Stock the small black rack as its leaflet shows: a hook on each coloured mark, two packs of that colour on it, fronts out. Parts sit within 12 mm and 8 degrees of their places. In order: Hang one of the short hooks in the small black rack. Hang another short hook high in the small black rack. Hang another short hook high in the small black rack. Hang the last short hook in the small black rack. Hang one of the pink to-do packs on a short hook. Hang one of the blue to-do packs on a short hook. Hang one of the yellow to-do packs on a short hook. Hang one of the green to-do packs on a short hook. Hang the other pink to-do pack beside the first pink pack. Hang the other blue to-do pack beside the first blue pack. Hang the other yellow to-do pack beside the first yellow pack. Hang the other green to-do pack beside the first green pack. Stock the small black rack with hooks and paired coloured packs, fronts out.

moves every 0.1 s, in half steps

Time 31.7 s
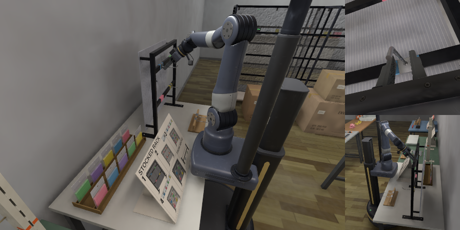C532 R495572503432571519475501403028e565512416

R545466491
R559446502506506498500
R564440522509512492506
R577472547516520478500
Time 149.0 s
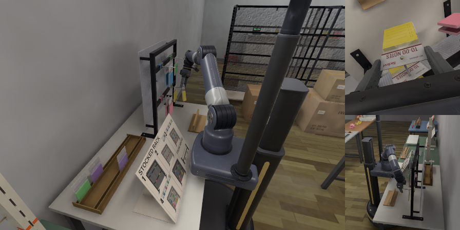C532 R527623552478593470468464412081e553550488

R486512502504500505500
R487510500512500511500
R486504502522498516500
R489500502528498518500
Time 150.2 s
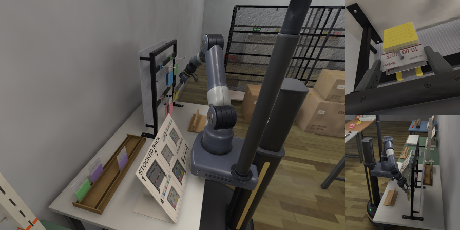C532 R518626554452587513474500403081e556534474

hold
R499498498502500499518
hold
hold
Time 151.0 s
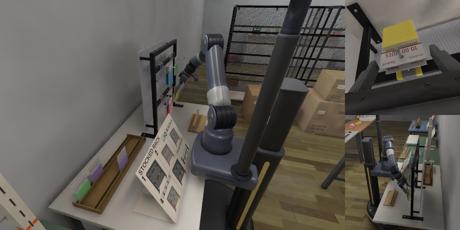C532 R517626554452587513474501403099e556534474

R520482493
R539462485498500501500
R552438474491508505500
R551424467482516507460
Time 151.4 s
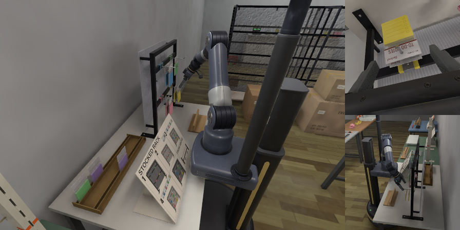C532 R526616551450586511470496405099e560530469

R542402456481518508460
R527388445480520507460
R509384434481520503460
R494384429483518502460
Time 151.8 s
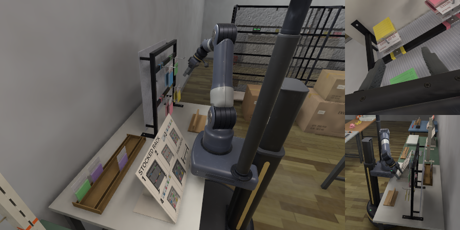C532 R531592538449585507457481412067e564521456

R480390422483516502460
R472396416483514499462
R464406409483514496500
R460416405483514496500
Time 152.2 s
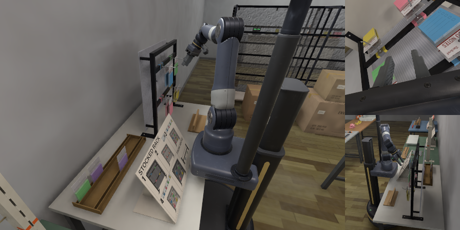C532 R525571520451587503447472420031e563515437

R456428400483516496500
R454438394482516494500
R450450390481516493500
R446462385478516493500
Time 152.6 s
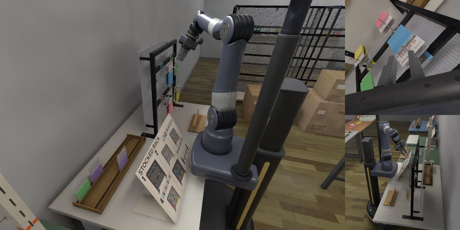C532 R517560500454589498437466430024e564512420

R444478382477516491500
R441494379475516490500
R437512380473516487500
R432528384471516485500
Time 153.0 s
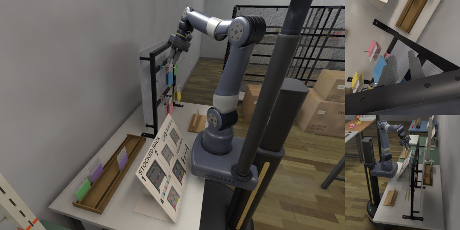C532 R503559471463592486424461448024e569512409

R427544391471514485500
R427554397474512485500
R424562402473512484500
R422566406476512484500
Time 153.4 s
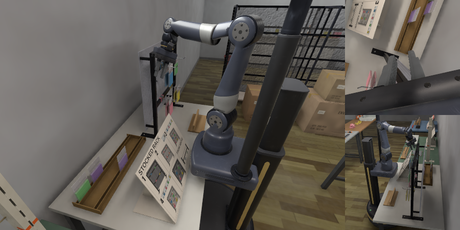C532 R487570448472592472415463463024e570512412

R423572411477510486500
R424574412477510486500
R423574413478510484500
R421576415480510486500
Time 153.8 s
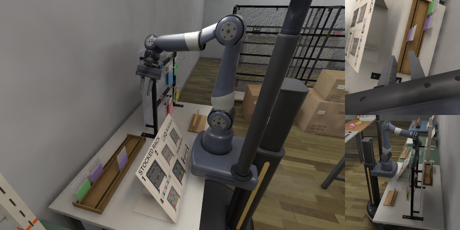C532 R472586429481589459408469475024e559512419

R421576415481512487500
R420576416482514489500
R418576417482516489500
R417576421482516489500
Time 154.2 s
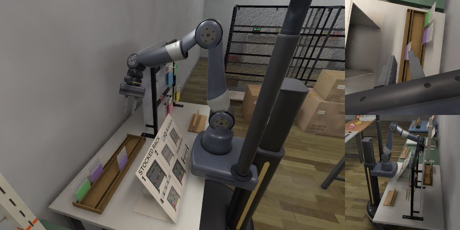C532 R457600414484586451404475487024e540516422

R415576423482516492500
R414576424482518492500
R410576427485520492500
R407578429485520492500
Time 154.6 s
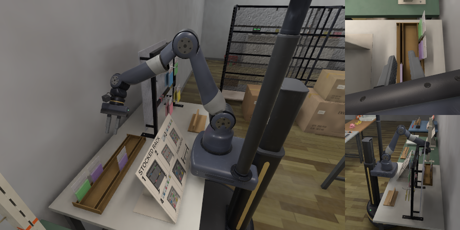C532 R436617395484580443401483504024e519525421

R409578431482520492500
R410580432482522492500
R416580435484520490500
R422580437484518490500
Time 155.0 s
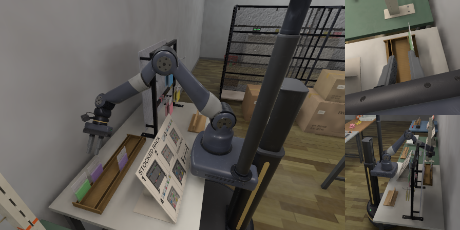C532 R419632382482575436402492518024e499540417

R440570449487514490500
R459554461489510491500
R480528480
R495510494
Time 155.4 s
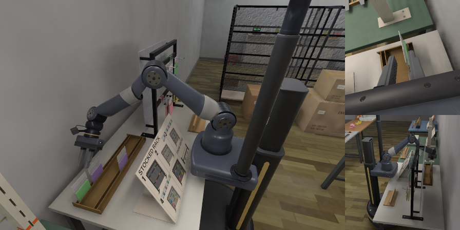C532 R410643373482571432403500525024e489553414

hold
hold
hold
R503498503
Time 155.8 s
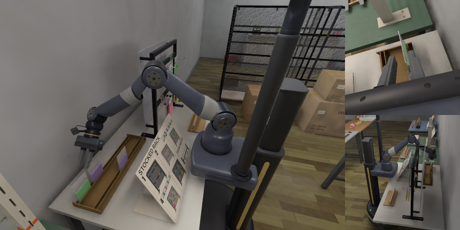C532 R410643373482571432403500525024e489553414

R504498505
R504498505
hold
hold
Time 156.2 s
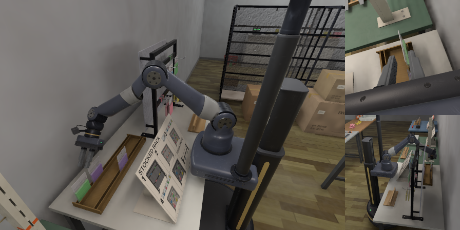C532 R410643374482571432403500525024e489553414

R501522489498500501496
R498546476
R496554474498500501496
R496546480
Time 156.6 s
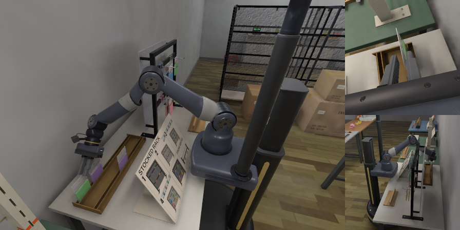C532 R409653369482570431403500526016e486558412

R498528489
R500512494
hold
hold
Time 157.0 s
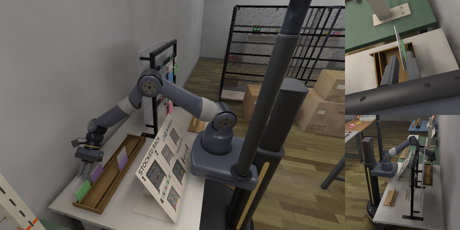C532 R408656368481570431403499525016e484561411

R501498502500500500496
hold
hold
R504498502500500500497
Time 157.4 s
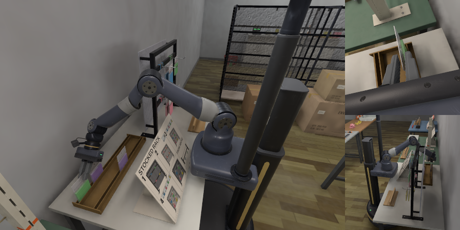C532 R408656368482570431403499525012e484561411

hold
R501496502500500500497
R501496502
R503498500500500500497
